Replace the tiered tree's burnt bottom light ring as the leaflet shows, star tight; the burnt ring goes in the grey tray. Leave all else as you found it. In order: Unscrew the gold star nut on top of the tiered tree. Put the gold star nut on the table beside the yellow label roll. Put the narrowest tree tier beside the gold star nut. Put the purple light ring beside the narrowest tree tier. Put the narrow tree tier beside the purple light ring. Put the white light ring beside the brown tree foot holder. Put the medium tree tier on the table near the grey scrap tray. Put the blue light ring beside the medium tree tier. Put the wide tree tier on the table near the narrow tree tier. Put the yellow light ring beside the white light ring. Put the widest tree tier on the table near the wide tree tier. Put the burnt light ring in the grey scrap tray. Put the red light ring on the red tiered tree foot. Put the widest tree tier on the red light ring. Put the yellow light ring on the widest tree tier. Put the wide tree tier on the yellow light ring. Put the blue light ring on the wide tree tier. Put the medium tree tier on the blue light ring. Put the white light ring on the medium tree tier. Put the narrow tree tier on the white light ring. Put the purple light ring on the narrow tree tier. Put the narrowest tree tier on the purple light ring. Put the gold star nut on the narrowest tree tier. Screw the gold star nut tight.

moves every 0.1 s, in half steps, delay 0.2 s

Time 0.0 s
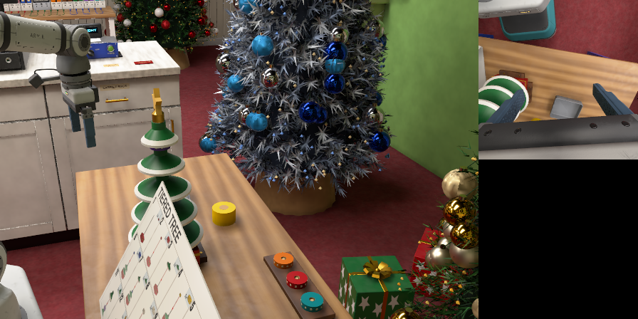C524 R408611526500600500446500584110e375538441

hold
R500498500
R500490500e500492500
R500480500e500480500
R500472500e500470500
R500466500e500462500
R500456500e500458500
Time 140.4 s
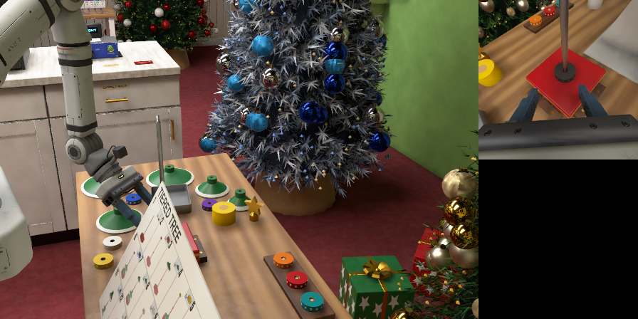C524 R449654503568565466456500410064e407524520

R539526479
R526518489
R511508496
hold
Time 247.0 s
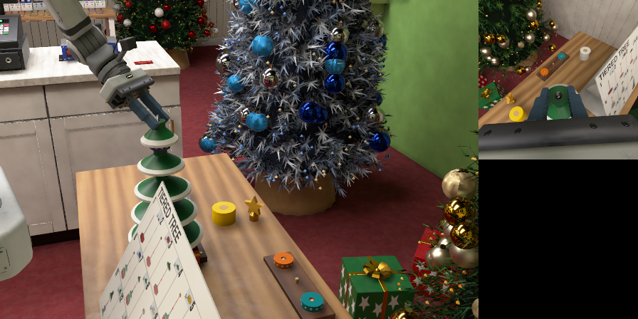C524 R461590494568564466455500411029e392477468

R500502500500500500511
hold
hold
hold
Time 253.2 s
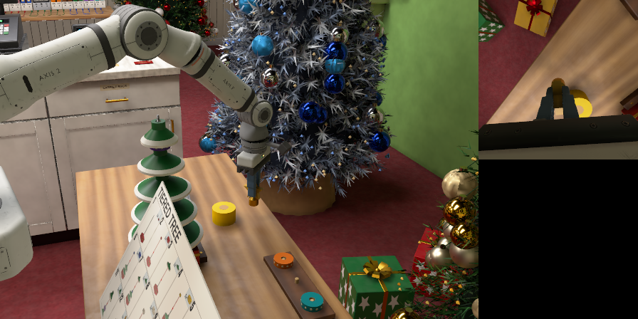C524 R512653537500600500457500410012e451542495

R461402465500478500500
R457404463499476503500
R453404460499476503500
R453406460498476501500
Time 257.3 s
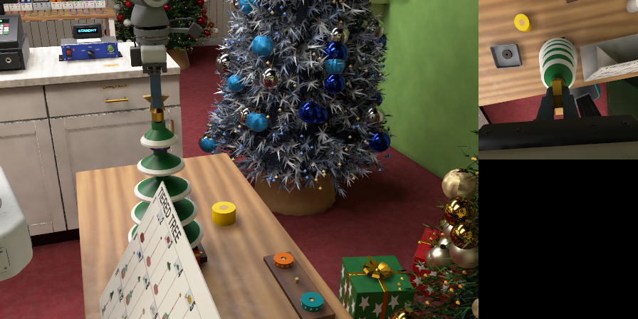C524 R459580494500600500511500401012e393473451

R499502498500614500500
R499502498500614500500
R499502498500614500500
R499502498500614500500
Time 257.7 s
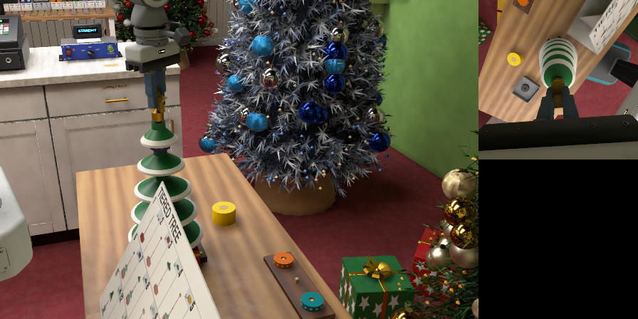C524 R459580495500600500435500424012e393473451

R499502498500614500500
R499502498500614500500
R499502498500614500500
R499502498500614500500
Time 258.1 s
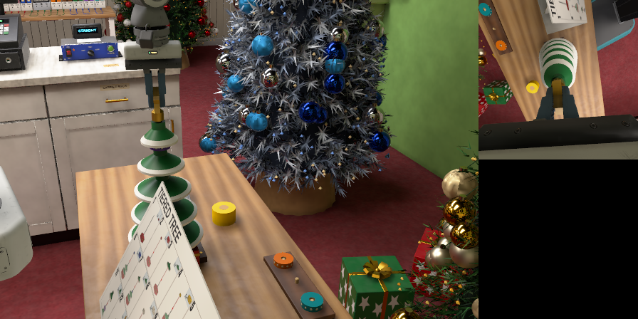C524 R459580495501600500400501506012e393473451

R498502497498614501500
R498502497498614501500
R496502498500614500500
R496500498498614501500
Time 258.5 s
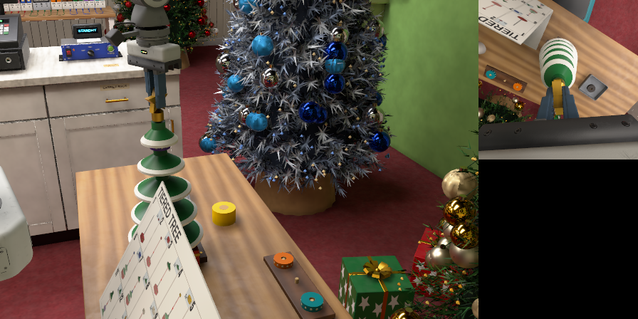C524 R459580495501600500436501577012e393473451

R497500499499614503500
R497502499501616502500
R497500499501616502500
R497500499501614502500
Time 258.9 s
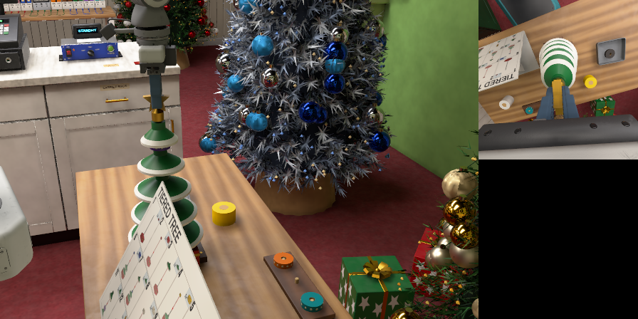C524 R459580494501600500513500599012e393473451

R497500499501614502500
R497500499501614502500
R497500499501614502500
R497500499501614502500
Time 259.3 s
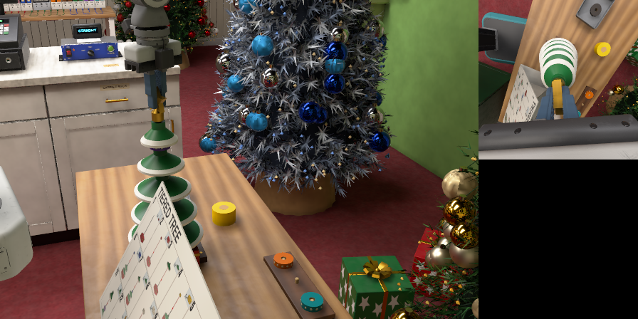C524 R459580494500600500581500558012e393473451

R497500499501614502500
R498500501501614502500
R498500501501614502500
R498500501501606502500
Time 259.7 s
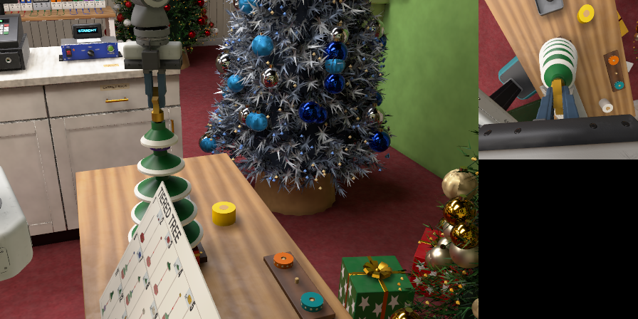C524 R459580494500600500598500480012e393473451

R498500501501568502500
hold
R500500500500504500500
hold
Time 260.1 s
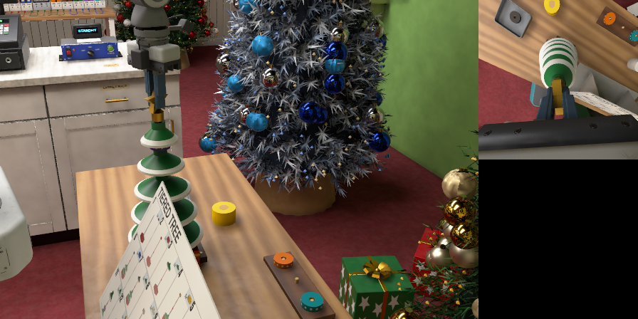C524 R459580494500600500576500435012e393473451

hold
R500500500500500500531
hold
hold
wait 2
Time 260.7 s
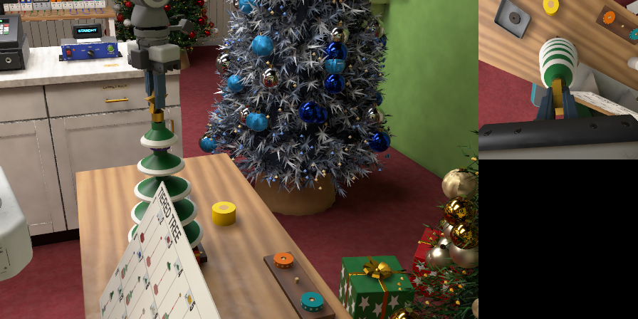C524 R459580494500600500576500435021e393473451

hold
R500500500500494500523
R500500500500456500500
R500500500501412502500
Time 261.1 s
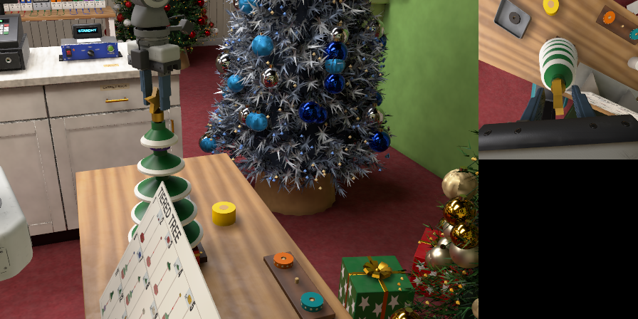C524 R459580494500600500576500435043e393473451

R500500500501390502500
R500500500502386499500
R499500498502386499500
R497498499500386500500
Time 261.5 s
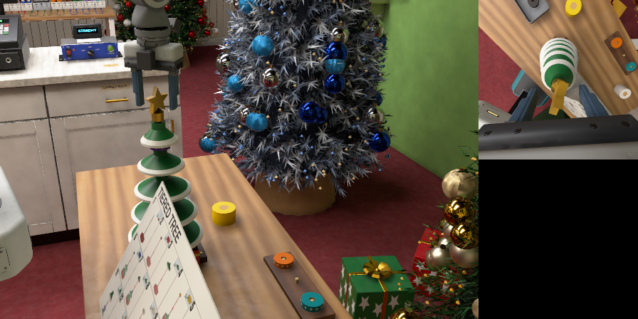C524 R459581494499600500600501491066e394473451

R500500500500386500500
R501500502500386500500
R500500500500388500500
R500498500500388500500
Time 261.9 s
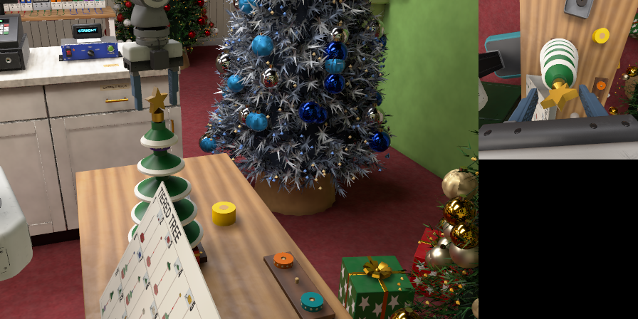C524 R459581494500600500574500567066e393473451

R499500498500386500500
R500500500500386500500
R500500500500386500500
R500500500500386500500
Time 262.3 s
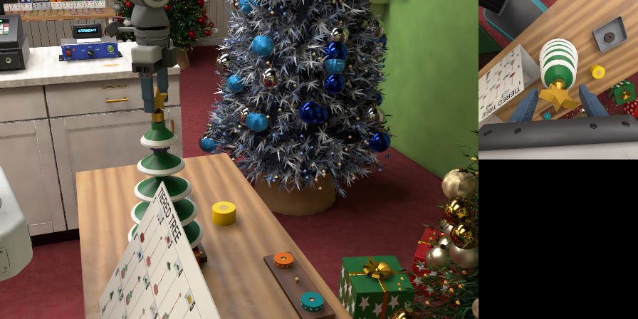C524 R458581494500600499502501600066e393473451

R500500500500386500500
R500500500500388500500
R500500500500388500500
R500500500500386500500
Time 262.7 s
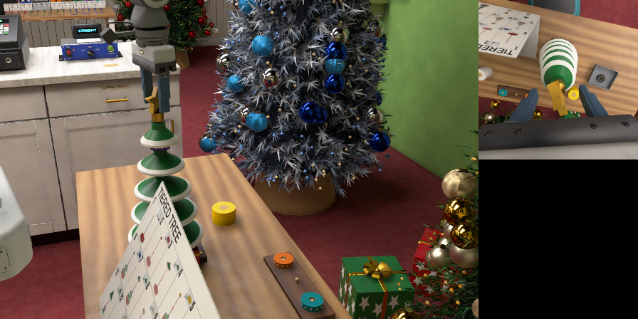C524 R458581494500600500436501576066e393473451

R500498500500386500500
R500498500500386500500
R500500500500386500500
R500500500500386500500
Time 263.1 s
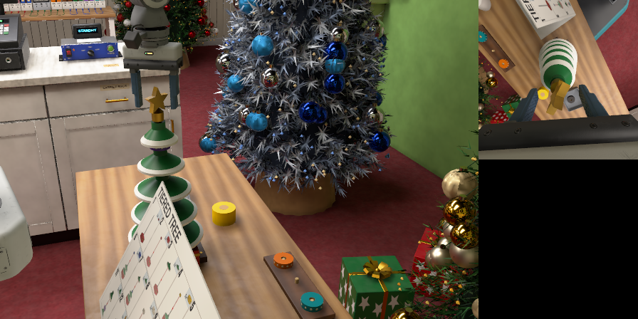C524 R459580494500600500400500495066e393473451

R500500500500386500500
R499500498500386500500
R499500498500388500500
R500500500502388499480
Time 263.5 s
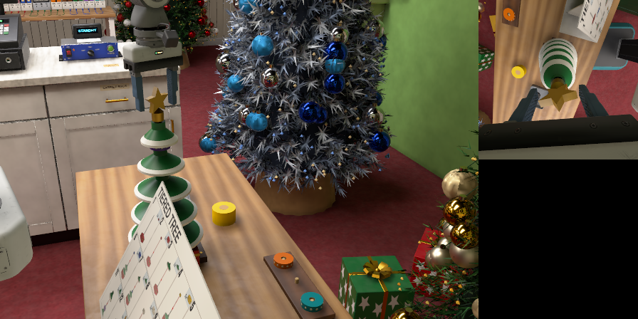C524 R459581495500600500428500430066e393473451

R500498500503386501500
R500498500500394500500
R500500500500432500500
R500500500500472500500
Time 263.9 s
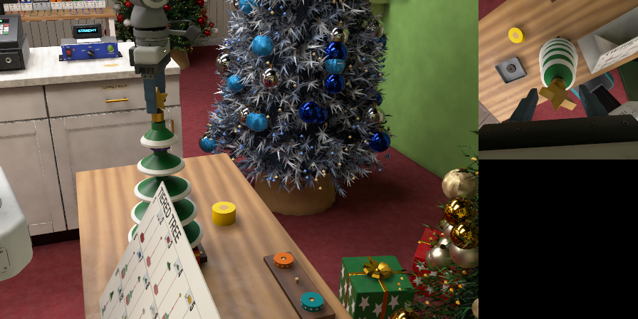C524 R458581494500600501501501400065e393473451

R500500500
R500500500500500500460
R500500500500502500460
R500500500500502500463
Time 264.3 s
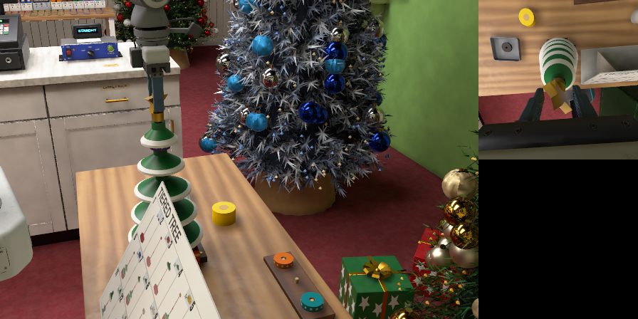C524 R458580494500600500532500405046e393473451

hold
hold
hold
hold
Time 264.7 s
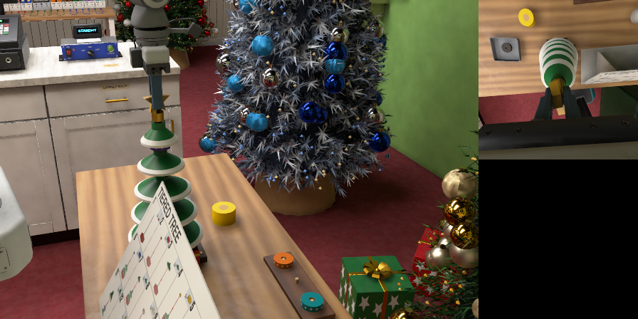C524 R458581494500600500531500405012e393473451

hold
R500500500500544500500
R500500500500590500500
R500500500500612500500
R500500500500614500500
